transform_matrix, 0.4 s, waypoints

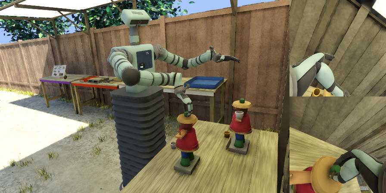R 463 -199 331, 0 1 -100, 81 -59 -1, 20, tips 13 21 104, 18 53 105, 3 55 105. L 576 223 553, 33 -91 -26, -94 -34 0, 81, tips 13 28 93, 18 -106 96, 3 -106 94. Base. Camera 846 -1110 728, -56 78 -28, 82 56 -8
right matrix: 0.593 0.805 0.000 0.463 0.805 -0.593 0.009 -0.199 0.007 -0.006 -1.000 0.331; gripper: 0.020; thumb: 0.013 0.021 0.104; index: 0.018 0.053 0.105; middle: 0.003 0.055 0.105
left matrix: 0.085 -0.939 0.332 0.576 -0.245 -0.343 -0.907 0.223 0.966 -0.004 -0.259 0.553; gripper: 0.081; thumb: 0.013 0.028 0.093; index: 0.018 -0.106 0.096; middle: 0.003 -0.106 0.094
base: 0.000 0.000 0.000

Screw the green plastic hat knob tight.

right matrix: 0.717 0.697 -0.001 0.463 0.697 -0.717 0.000 -0.199 -0.001 0.000 -1.000 0.331; gripper: 0.006; thumb: 0.015 0.044 0.097; index: 0.017 0.040 0.101; middle: 0.004 0.047 0.102
left matrix: 0.085 -0.940 0.332 0.575 -0.245 -0.342 -0.907 0.223 0.966 -0.004 -0.260 0.553; thumb: 0.013 0.027 0.093; index: 0.018 -0.108 0.092; middle: 0.004 -0.107 0.094
base: 0.000 0.000 0.001
